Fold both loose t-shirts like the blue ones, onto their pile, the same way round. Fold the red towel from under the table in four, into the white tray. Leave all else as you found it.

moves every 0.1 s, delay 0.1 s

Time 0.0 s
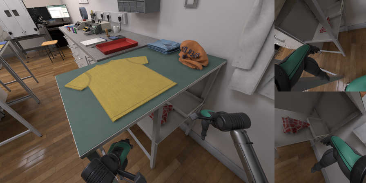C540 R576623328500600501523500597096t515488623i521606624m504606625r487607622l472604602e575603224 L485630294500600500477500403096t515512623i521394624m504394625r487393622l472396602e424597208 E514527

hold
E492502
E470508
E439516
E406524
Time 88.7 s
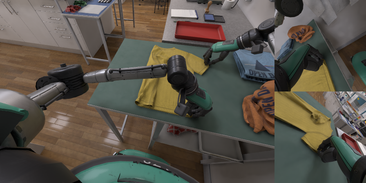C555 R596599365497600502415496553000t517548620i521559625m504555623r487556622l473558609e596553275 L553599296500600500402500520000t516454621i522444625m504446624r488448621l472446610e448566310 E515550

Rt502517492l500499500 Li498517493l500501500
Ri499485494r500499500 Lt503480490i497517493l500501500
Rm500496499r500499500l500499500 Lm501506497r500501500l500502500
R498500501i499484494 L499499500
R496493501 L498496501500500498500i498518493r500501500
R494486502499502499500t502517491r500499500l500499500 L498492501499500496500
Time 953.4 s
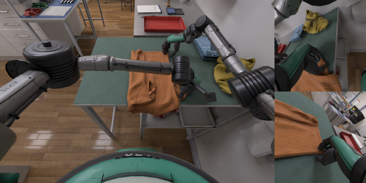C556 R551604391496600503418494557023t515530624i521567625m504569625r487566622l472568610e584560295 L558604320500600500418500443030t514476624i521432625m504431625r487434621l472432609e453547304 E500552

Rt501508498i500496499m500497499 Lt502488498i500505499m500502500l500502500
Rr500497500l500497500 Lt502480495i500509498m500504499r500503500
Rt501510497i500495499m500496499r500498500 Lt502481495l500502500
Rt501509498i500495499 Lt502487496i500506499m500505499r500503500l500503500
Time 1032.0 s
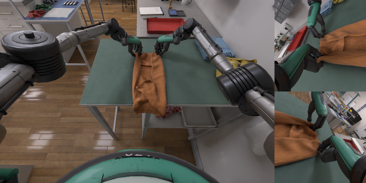C556 R538605395492600506420491559000t516544622i521558625m505560624r488554622l472556609e576559298 L501606393507600505414509450003t516458620i521441624m504439624r488440621l473438609e446542306 E500552

L499502500t501485494m500505499
Li499513496r500502500
Lt501485493i499514496m501505499r500502500l500502500
Lt502484493m501505499r500502500
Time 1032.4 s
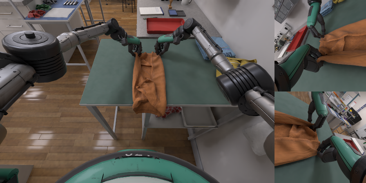C556 R538605395492600506420491559000t516544622i521558625m505560624r488554622l472556609e576559298 L501606393507600505414509450002t516457621i521441624m504441624r488443621l472441609e446542306 E500552

Li499515495m501506499r500502500l500502500
Lt502483492m500506498r500502500l500502500
Lt501482492i499515494m500506498
Lm500506498
Lr500501500l500501500
Lt502481492i498516494
Lm501506498r500501500
Lr500501500
Lm500507498l500501500
Lt502480491i499517494r500501500
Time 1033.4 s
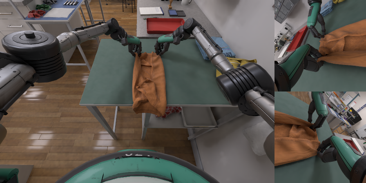C556 R538605395492600506420491559000t516544622i521558625m505560624r488554622l472556609e576559298 L501606393507600505414509450001t516458622i521441625m504442625r488447622l472445609e446542306 E500552

hold
Lr500501500l500501500
Lt502479490i499518493m501507497r500501500
Lr500501500
R500498500 L499499499l500501500
R499495498501500499500 L499496498501499501500
R499493497503500499500 L499493498503499501500e485487501
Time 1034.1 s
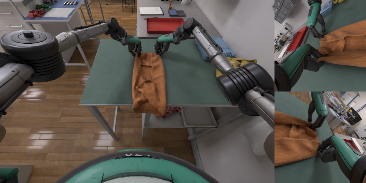C556 R538605395493600506420491559000t516544622i521558625m505560624r488554622l472556609e576559298 L500606393507600505414508450000t517458622i522442626m504444624r488448622l472447609e446541305 E500552

R499492497503500499500 L498490497503499501500r500501500e485486500
R499493497502500499500 L498489497503499501500e486489500
R499492496503500500500 L499489497503499500500e486490499
R500489494505500500500 L499486495505500500500e482486499
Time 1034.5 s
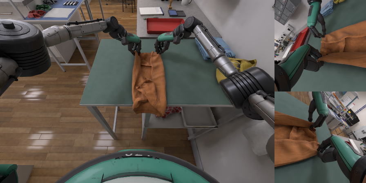C556 R538602394494599510419490558000t516544622i521558625m505560624r488554622l472556609e579561296 L500602392505599510414510449000t517458622i522442626m504444624r488449622l472447609e439536306 E500552

R500482491508500500500 L499482491507500500500e476478496
R500479489509500500500 L500480488508500500500
R500479488509500500500 L500479487509500500500
R499482486508500500500 L500481486509500500500
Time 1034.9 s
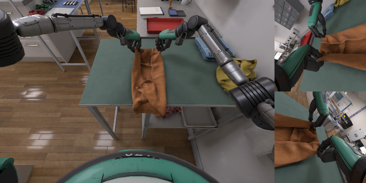C556 R538594390494597522420483557000t516544622i521558625m505560624r488554622l472556609e587565291 L500594389505598521414515450000t517458622i522442626m504444624r488449622l472447609e430528304 E500552

R500485485507500500500 L499484485508500500500
R500485484507500500500 L499486484507500500500
R500485484508500500500 L500486484507500500500
R499487485507499501500 L500487485506500500500
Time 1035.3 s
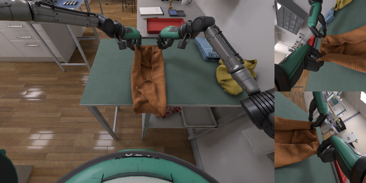C556 R538587384495594533420476555000t516544622i521558625m505560624r488554622l472556609e594569284 L500587382506594533415522453000t517458622i522442626m504444624r488449622l472447609e424515301 E500552

R499489487505499501500 L502489485504501500500
R500491489504500500500 L500491489504501500500e522463491
R500494494503500500500 L498494495503500500500e517475493
Ri499488496 L498497499501499501500e506491497
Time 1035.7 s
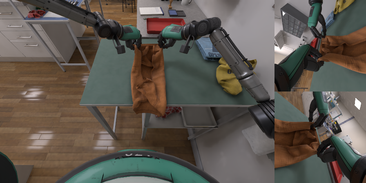C556 R538582379494591541419472552000t516544622i521558625m505560624r488554622l472556609e599570279 L500582378507591540414526456000t517458622i522441626m504444624r488449622l472447609e430498297 E500552

hold
hold
hold
Rt501515494
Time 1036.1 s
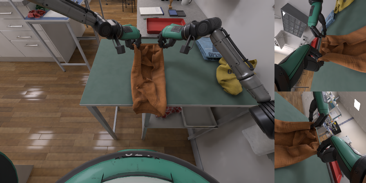C556 R537582379494591541419471552000t516544622i521558625m505560624r488554622l472556609e600571278 L500582377506591540414525455000t517458622i522441626m504444624r488449622l472447609e432496296 E500552

hold
R501500500m500494498r500499500
R501500500 L501500499e500500500
Ri499487495l500499500
hold
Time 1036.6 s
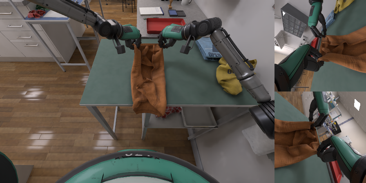C556 R538582379494591541419471552000t516544622i521558625m504560625r488554622l472556609e600571278 L500582377506591540414525455000t517458622i522441626m504444624r488449622l472447609e432496296 E500552

hold
R501500500 L501499501
R502500502 L502499503 B498502500
R503499505 L503500504 B495504500
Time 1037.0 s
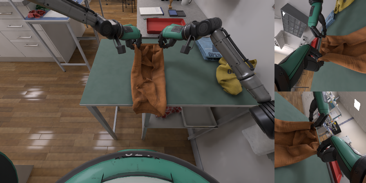C556 R538582379494591541419471552000t516544622i522558625m504560625r488553622l472555609e600571278 L500582378506591540414525455000t517458622i522441626m504444624r488449622l472447609e432496296 E500552

R504498506 L504500505 B493505500
R505498506 L505499506 B491506500
R507499508 L507498509 B490507500
R508500510 L509500510 B489508500
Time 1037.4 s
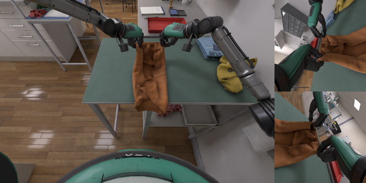C556 R540582382494591541419471552000t516544622i522558625m504560625r488553622l472555609e599570280 L503582381505592540414525455000t517458622i522441626m504444624r488449622l472447609e433498298 E500552

R508500511 L509500511 B489509500
R508500511 L508500511501500499500 B489509499
R508499510 L507499510 B489508499
R508499509 L507499509 B490507500
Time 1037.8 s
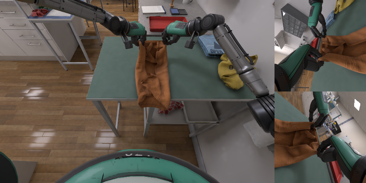C556 R544582387494591541419471552000t516544622i522558625m504560625r488553622l472555609e598568282 L506582386506591540415526455000t517458622i522441626m504444624r488449622l472447609e434504301 E500552

R507499507 L507499507 B492506500
R505500506 L506500506 B493505500
R503501505 L504500505 B495504500
hold
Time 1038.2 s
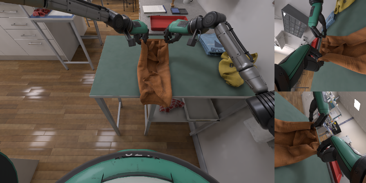C556 R546582390494591541419471552000t516544622i522558625m504560625r488553622l472555609e597567284 L509582389506591541415526455000t517458622i522441626m504444624r488449622l472447609e435508302 E500552

hold
R501500501
hold
hold
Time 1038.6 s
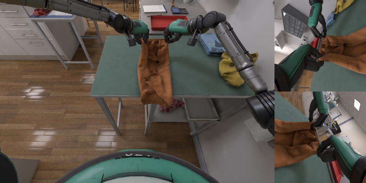C556 R547582390494591541419471552000t516544622i522558625m504560625r488553622l472555609e596567284 L509582389506591541415526455000t517458622i522441626m504444624r488449622l472447609e435508302 E500552

hold
hold
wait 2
L500500500
R500501500e499498499 L500501500e501500500
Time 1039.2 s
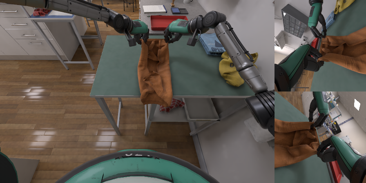C556 R547582390494591541419471552000t516544622i522558625m504560625r488553622l472555609e596567284 L509582389506591541415526455000t517458622i522441626m504444624r488449622l472447609e435508302 E500552

Re498495498 Le501499501
Re498491496 Le502498500
Re497488495 Le502497501
R500501499e496486495 Le502497500
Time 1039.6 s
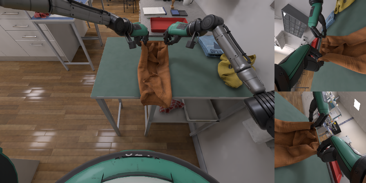C555 R547585391494591541419471552000t516544622i522558625m504560625r488553622l472555609e596568284 L509585390506591541415526455000t517458622i522441626m504444624r488449622l472447609e436511303 E500552

Re496486495 L500501499e502497500
R500501499e496486496 L500501499e502497500
Re496487496 Le502498500
R500499500e496489497 L500499500e501498500
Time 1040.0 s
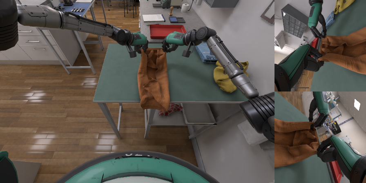C554 R547594394494591541419471552000t516544622i522558625m504560625r488553622l472555609e594570284 L509594392506591541415526455000t517458622i522441626m504444624r488449622l472447609e437518306 E500552

Re497492498 Le501499500
hold
hold
hold
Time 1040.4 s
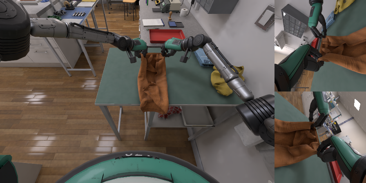C553 R547599395494591541419471552000t516544622i522558625m504560625r488553622l472555609e593572285 L509599393506591541415526455000t517458622i522441626m504444624r488449622l472447609e437522307 E500552

hold
hold
hold
R500494491503501500500 L501495491503500499500
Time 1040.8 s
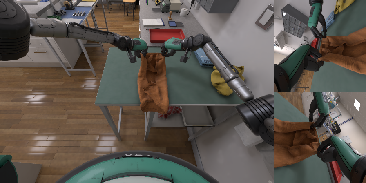C553 R547599395494591541419471552000t516544622i522558625m504560625r488553622l472555609e593572284 L509599393506591541415526455000t517458622i522441626m504444624r488449622l472447609e437522306 E500552

R500490483507501500500 L500491483506500499500e514458494
R500489479508501501500 L498488481508499500500e510463493
R500489479508501501500 L497489482508498500500e500477494
R499490481507501501500 L497491482507498500500e495483494
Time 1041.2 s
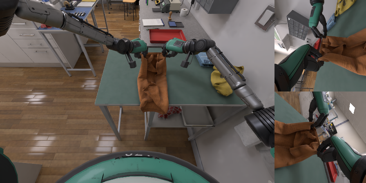C553 R546595387494586551421465550000t516544622i522558625m504560625r488553622l472555609e600575276 L509595386506586550415532457000t517458622i522441626m504444624r488449622l472447609e440508304 E500552

R498490482507501501500 L498490483507498499500e493485494
R498494479507501500500 L499493481507499499500e493489495
R500495477508501500500 L500495478508499499500e493492496
R500496476508501501500 L500496476508499499500e493495497
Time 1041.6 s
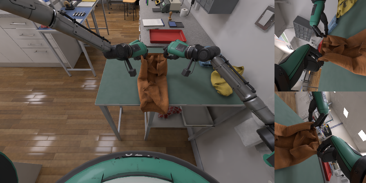C553 R546592379495580559421460547000t516544622i522558625m504560625r488553622l472555609e605577268 L508592379506581559417537459000t517458622i522441626m504444624r488449622l472447609e438504302 E500552

R500496476507501502500 L500496477507499499500e494496497
R499497476507501501500 L500497478507499499500e494498498
R499498478507501501500 L499498479507499499500e492502499
R499498487 L500497487e495503500
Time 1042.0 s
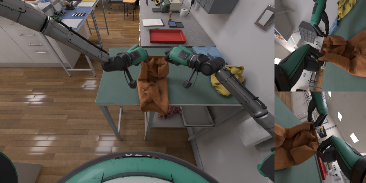C553 R546590370494573569423453543000t516544622i522558625m504560625r488553622l472555609e609579257 L508590369506573568418543462000t517458622i522441626m504444624r488449622l472447609e435502301 E500552

R499500496501500500500 L500500496501500500500e498502500
hold
R500500501
L500499500
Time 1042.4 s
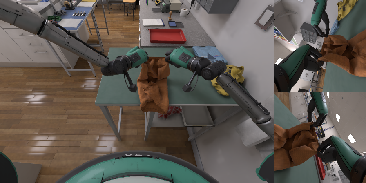C553 R546589367494571570423452542000t516544622i522558625m504560625r488553622l472555609e610580253 L508589367506571570418544462000t517458622i522441626m504444624r488449622l472447609e434502301 E500552

hold
hold
hold
hold
hold
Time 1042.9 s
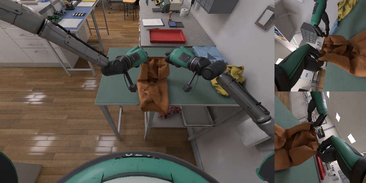C553 R546589367494571570423452542000t516544622i522558625m504560625r488553622l472555609e610580253 L508589367506571570418544462000t517458622i522441626m504444624r488449622l472447609e434502301 E500552

R499501491501501500500 L501501491502499500500e494505501
R499502482503501501500 L501502482503499499500e488509501
R499502478504501501500 L500502479503499499500e486512501
R500502478504501500500 L500503479504500499500e485514501
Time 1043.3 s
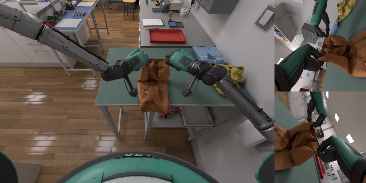C553 R546590361494569573424450542000t516544622i522558625m504560625r488553622l472555609e610581246 L508590361506569572419545463000t517458622i522441626m504444624r488449622l472447609e430506301 E500552

R500503480503501501500 L500503480504500499500e486516501
R499504481503501501500 L500503480503499499500e487519501
R499503481503500501500 L501503480503499499500e488518501
R500503480503500501500 L501503479503499499500e487521500
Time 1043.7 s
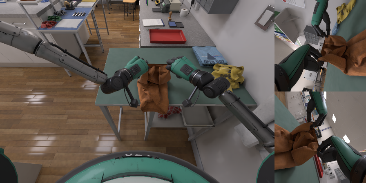C553 R546592354495565576425447540000t516544622i522558625m504560625r488553622l472555609e610583238 L508592354506566575420548464000t517458622i522441626m504444624r488449622l472447609e425512301 E500552

R500506479503501501500 L501506479503499499500
R499510478503502501500 L501509479503499498500
R499509479504502501500 L501509479504499498500e488533499
R500511479503501502500 L501511478503499498500e486540497
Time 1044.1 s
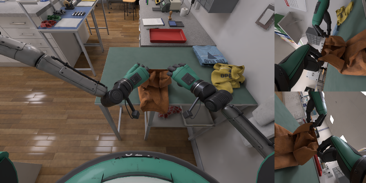C554 R546594345495561579427444539000t516544622i522558625m504559625r488553622l472555609e609584227 L509594345506562578422552466000t517458622i522441626m504444624r488449622l472447609e422519302 E500552

R499511479503501502500 L499511479503498498500e489535496
R499512479503502501500 L500511479503499498500e494532496
R499511482502502502500 L501511482503499498500e495530495
R499511484502501502500 L501510485503499498500e495528494
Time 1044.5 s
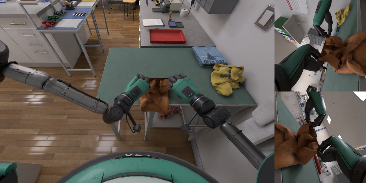C553 R545600335495557582430440538000t516544622i522558625m504559625r488553622l472555609e604584212 L509600335506558582424555466000t517458622i522441626m504444624r488449622l472447609e417539300 E500552

R500510486503501502500 L501510486503499498500e495528492
R500511486502501502500 L500511486502499498500e496528491
R499510486502501502500 L500510486502499498500e496527490
R499510487502501501500 L500510487502498498500e497526490
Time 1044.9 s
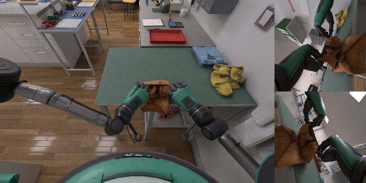C553 R545604329495554584432436537000t516544622i522558625m504559625r488553622l472555609e603582207 L509604330506555583426558467000t517457622i522441626m504444624r488449622l472447609e415548297 E500552

R499506492501501501500 L500506492e499516493
R500502497 L500502497501500500500
hold
L501500500
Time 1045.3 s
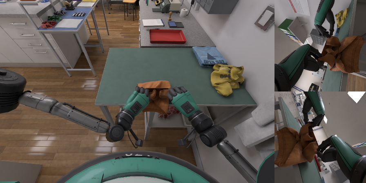C553 R545606327495553585433435537000t516544622i522558625m504559625r488553622l472555609e601582203 L509606327505553585427560467000t517457622i522441626m504444624r488449622l472447609e414555294 E500552

R500500500
hold
hold
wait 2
R500504497504500501500 L500504497503499499500
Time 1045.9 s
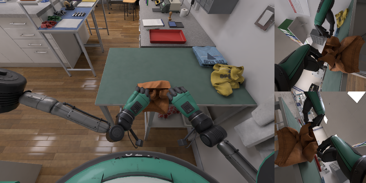C553 R545606327495553585433435537000t516544622i522558625m504559625r488553622l472555609e601581203 L509606327505553585427560467000t517457622i522441626m504444624r488449622l472447609e414555294 E500552

R500508494507501501500 L499507494507499498500e502518493
R500509493508501502500 L499509492508499498500e502522491
R499508492508501502500 L499509493508499498500e503520491
R500509493507501502500 L500509494508499498500
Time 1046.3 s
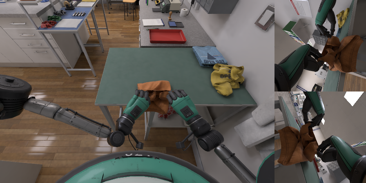C553 R545608325495546589435431532000t516544622i522558625m504559625r488553622l472555609e600581201 L509608325505546589429564471000t517457622i522441626m504444624r488449622l472447609e415561292 E500552

R500509495507501502500 L499508495507499498500
R500509496507501502500 L500509495507499498500
R500508496507501502500 L500508495506499498500e505515493
R500505497 L500505497504499498500
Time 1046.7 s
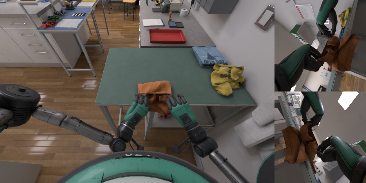C553 R545612322495535593438426525000t516544622i522558625m504559625r488553622l472555609e598583201 L509612323505536593431569477000t516457622i522441626m504444624r488449622l472447609e418567290 E500552

Rt501515493
hold
R500500500
hold
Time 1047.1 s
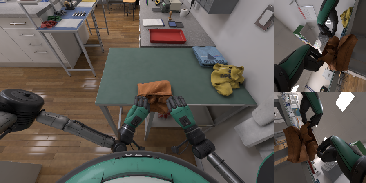C553 R545613322495532595438425523000t516545622i522558625m504555623r488553622l472555609e597583201 L509613322505532595432571479000t516457622i522441626m504444624r488449622l472447609e419570288 E500552

Rr500499500
L499500500
hold
hold
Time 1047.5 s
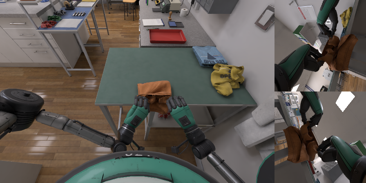C553 R545613322495532595438425523000t514547621i522557625m504554623r488552622l472555609e597583201 L508613322505532594432571479000t516457622i522441626m504444624r488449622l472447609e419570288 E500552

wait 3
R500499499t503512495r500501500
R500499497t502505498i499492497m500501501r500503500l500502500
R501499496t501489502i499503499m500508502r500510500l500506500
R502498495t501487503i499502500m500505502r500507500
R504498492t501481503i499508500m500510502r500508500l499510500
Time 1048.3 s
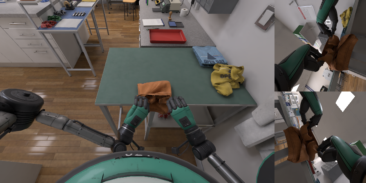C553 R545613321495532594438425523000t514545621i521558625m504556624r488556622l472557609e597583200 L508613322505532594432571479000t516457622i522441626m504444624r488449622l472447609e418570288 E500552

R506499488t500482502i500513501m500512501r500512500l500512500
R507499486t500482500i500516500m500513500l499516500
R508499486t500486500i500514500m500514500r500514500l501513500
R508499487r500510500l501510500
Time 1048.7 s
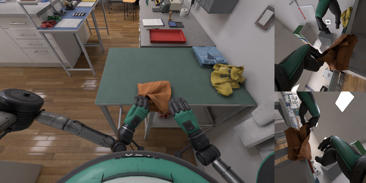C553 R548612316495532594438425523033t515523624i521571625m504570625r488570622l472572610e599579196 L508613322505532594432571479000t516457622i522441626m504444624r488449622l472447609e418570288 E500552

R507498488
R504499493
hold
hold
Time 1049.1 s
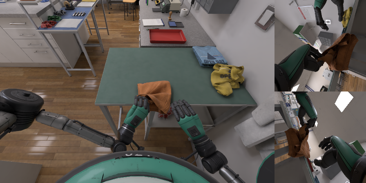C553 R551612311495532595438425523050t515514624i521579625m504580625r488579622l473581610e601575193 L508613322505532595432571479000t516457622i522441626m504444624r488449622l472447609e418570288 E500552

R500500500
hold
hold
hold
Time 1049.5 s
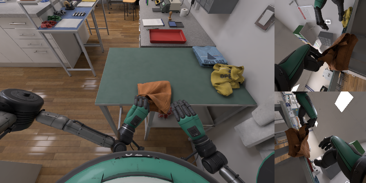C553 R551612311495532595438425523050t515514624i521579625m504580625r488579622l473581610e601575193 L508613322505532594432571479000t516457622i522441626m504444624r488449622l472447609e418570288 E500552

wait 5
L500500499
L499500497t501485494i498515494m501504498r500498500l500498501
L499499494t499501500i499503498m500496500r500492500l499493501
L498499492t499507502i500500499m500497501l501493500e494504493
L495500490t499515502i500494499m500491501r500493499l501490500
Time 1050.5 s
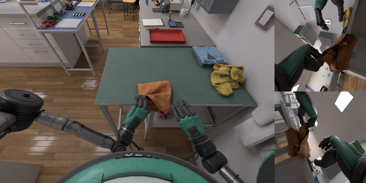C553 R551612311495532595438425523050t515514624i521579625m504580625r488579622l473581610e600575193 L508613320505532595432571479002t516459622i521440626m504442624r488445621l472443610e417571287 E500552

L493499488t499522502i500486500m500486501r500490500l501487500
L492499487t500521501i500482500m500487500r500486500l500484500e490504491
L492499487t500516500i500484500m500486500r500482501l500486500e487506486
L492499487t500508500i500492500m500490500r500486500l500489499e489504488
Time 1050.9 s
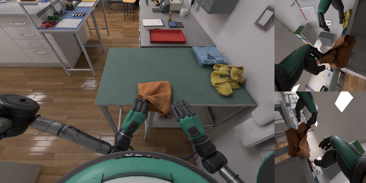C553 R551612311495532595438425523050t515514624i521579625m504580625r488579622l473581610e601575193 L506613316505532594432570479035t515479625i521428625m504430625r488434621l473429610e415572284 E500552

L492498489499500501500i500497500r500491500l500493500e490500493
L487496495494502503500l500496500e479491491
L481493503490503505500e467480487
L479489506488504505500e465472488
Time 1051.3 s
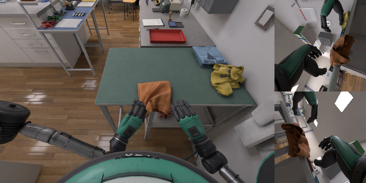C553 R551612311495532595438425523050t515514624i521579625m504580625r488579622l473581610e600575193 L501612311505536593430568477052t515487625i521420625m504420625r488420621l472417609e408571280 E500552

L479490506487504505500
L479491506487504506500
L480490506487504506500
L480490505487504506500
